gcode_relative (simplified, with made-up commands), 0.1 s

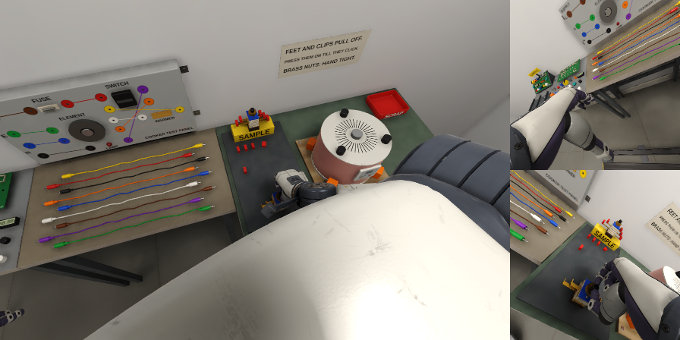R 302 -264 862, 3 4 -100, 95 -30 2, 1, tips 17 37 106, 18 60 108, 6 45 62, -10 43 56, -22 42 50. L 319 380 933, 0 0 -100, -100 0 0, 96, tips 15 12 123, 21 -106 124, 4 -106 125, -13 -107 122, -28 -104 102. Base. Head -34 60. Camera 105 -37 1525, 41 -28 -87, -56 -83 0

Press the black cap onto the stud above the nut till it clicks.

T1 G91 G1 X0.0 Y0.0 Z0.0 A0.0 B0.0 C0.0 S0.0
T1 M100 (thumb) -1.0 -6.5 6.9
T1 M100 (index) -0.9 6.0 8.1
